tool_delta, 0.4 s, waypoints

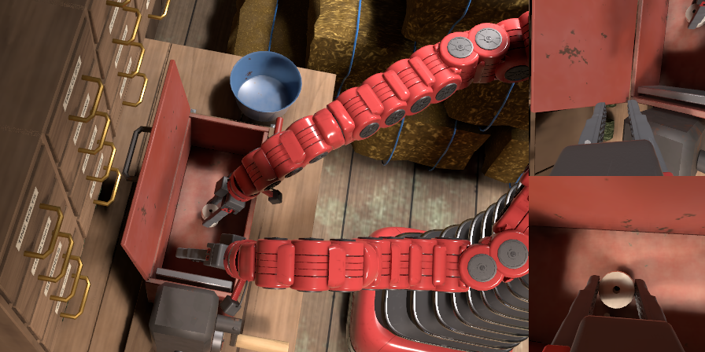R 13 1590 663, -44 90 -5, 15 14 98, 40. L -23 1337 473, -60 74 30, 78 62 4, 25. Camera 1666, 8 90 43, 100 -9 0

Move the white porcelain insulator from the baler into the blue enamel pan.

R508512425498498500491 L500499500
